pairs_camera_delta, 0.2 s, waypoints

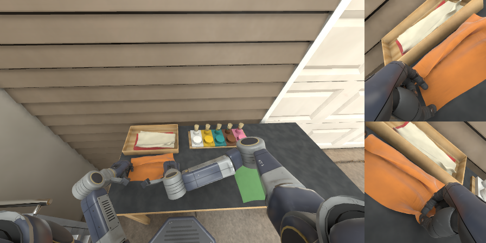R -76 280 632, -9 71 70, -14 -71 69, 0, tips 16 48 121, 16 62 124, 7 45 63, -10 43 56, -22 42 51. L -271 276 631, 9 70 71, -6 71 -70, 18, tips 15 -25 125, 15 -72 126, 6 -44 72, -10 -41 63, -21 -39 57. Base. Camera 671, 0 -70 -72

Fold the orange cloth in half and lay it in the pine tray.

R: position x=+0 y=+0 z=+0 thumb thumb_x=+1 thumb_y=+6 thumb_z=-2 index index_x=+1 index_y=-9 index_z=-3 middle middle_x=+0 middle_y=+0 middle_z=+1 ring ring_x=+0 ring_y=+0 ring_z=+0 little little_x=+1 little_y=+0 little_z=+1 | L: position x=+0 y=-2 z=+3 rotation rx=+0.0 ry=+0.3 rz=+0.2 grip=+7 thumb thumb_x=+0 thumb_y=+6 thumb_z=+0 index index_x=-1 index_y=-3 index_z=+0 middle middle_x=+0 middle_y=+0 middle_z=+2 ring ring_x=+0 ring_y=+1 ring_z=+2 little little_x=+0 little_y=+0 little_z=+1 | base forward=+0 left=+0 turn_left=+0.0
